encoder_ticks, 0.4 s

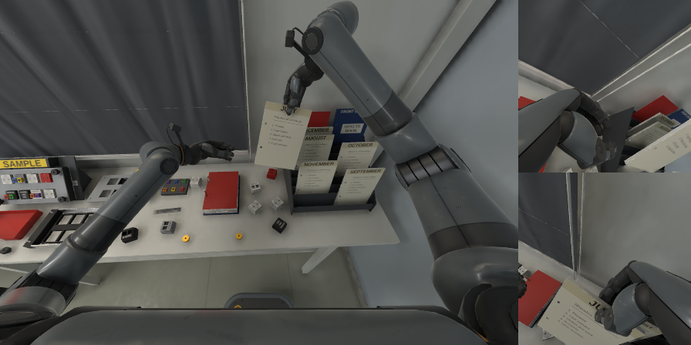R joints 64 39 -30 93 66 -101 54, 624 -93 431, -34 23 -91, 94 7 -34, 0, tips 16 36 123, 24 53 124, 6 53 124, -13 54 120. L joints 10 46 -17 120 68 -48 83, 565 102 303, 0 -97 -26, -89 -11 44, 19, tips 17 -29 123, 25 -64 125, 6 -65 124, -14 -65 121. Torso joints 722. Base. Head 0 50. Camera 127 0 722, 64 0 -77, 0 -100 0
2772,2491,1703,3104,2804,895,2659,0,16,36,123,24,53,124,6,53,124,-13,54,120,2167,2569,1853,3417,2821,1499,2996,19,17,-29,123,25,-64,125,6,-65,124,-14,-65,121,722,0,0,2048,2047,2622

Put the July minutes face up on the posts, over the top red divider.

2721,2426,1659,3125,2781,929,2730,0,21,66,109,23,37,116,6,43,119,-13,52,120,2166,2569,1855,3416,2826,1499,2991,19,17,-29,123,25,-64,125,6,-65,124,-14,-65,121,722,0,0,2048,2046,2622
